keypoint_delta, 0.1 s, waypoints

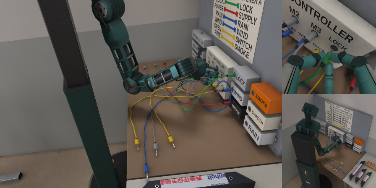R 296 464 859, 78 55 29, 29 9 -95, 12, tips 0 -16 152, 10 6 150, -14 8 152. Base. Camera 605, -6 52 85, 99 11 0

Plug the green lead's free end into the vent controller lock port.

R500501500503500489497498511t500507497i496498498m508494496 B500500500
